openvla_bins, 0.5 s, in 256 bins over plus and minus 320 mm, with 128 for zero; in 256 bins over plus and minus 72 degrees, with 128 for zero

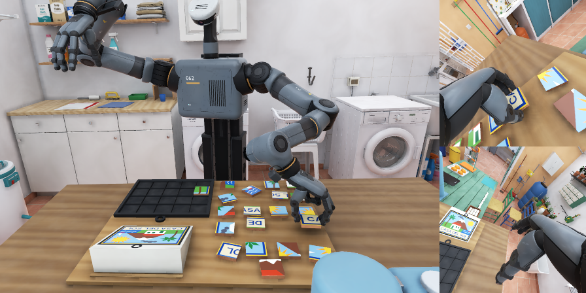R -378 -230 806, 3 94 34, -30 33 -90, 96, tips 17 -13 122, 29 106 123, 6 107 125, -18 107 121. L 240 190 769, 3 94 33, -99 -1 13, 46, tips 17 -16 123, 26 -79 124, 6 -78 124, -13 -41 64. Base. Camera 497, -3 -94 -34

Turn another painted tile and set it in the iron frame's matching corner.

128 128 128 128 128 128 255 128 128 128 128 128 128 128 128 128 128 128 128 94 120 139 131 194 153 84 128 128 128 128 128 128 128 128 128 128 128 126 128 128 128
